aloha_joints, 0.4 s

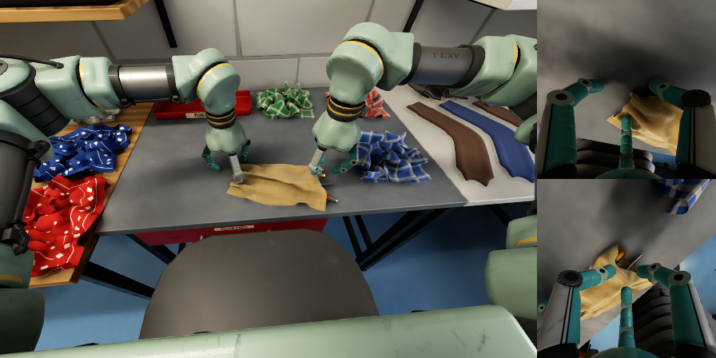R joints 104 41 -93 120 -113 110 35, 414 -170 844, 0 0 -100, -99 -14 0, 33, tips 0 -25 145, 21 12 144, -21 12 144. L joints 99 23 -96 103 -115 103 7, 469 61 800, 0 0 -100, 76 -65 0, 72, tips 0 44 147, 38 -22 147, -38 -22 147. Torso joints 178. Base. Head -5 51. Camera 101 -7 1207, 62 -5 -78, -8 -100 0
[1.731, 0.394, -1.679, 1.792, -2.000, 1.801, 0.118, 0.51, 0.000, 0.044, 0.147, 0.038, -0.022, 0.147, -0.038, -0.022, 0.147, 1.822, 0.722, -1.624, 2.097, -1.975, 1.921, 0.608, 0.23, 0.000, -0.025, 0.145, 0.021, 0.012, 0.144, -0.021, 0.012, 0.144, 0.178, 0.000, 0.000, 0.000, -0.082, 0.897]

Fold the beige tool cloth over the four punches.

[1.745, 0.394, -1.666, 1.805, -1.992, 1.819, 0.159, 0.52, 0.000, 0.044, 0.146, 0.037, -0.021, 0.146, -0.037, -0.021, 0.146, 1.809, 0.699, -1.599, 2.122, -1.975, 1.930, 0.727, 0.30, 0.000, -0.030, 0.147, 0.026, 0.015, 0.147, -0.026, 0.015, 0.147, 0.178, 0.000, 0.000, 0.000, -0.082, 0.897]
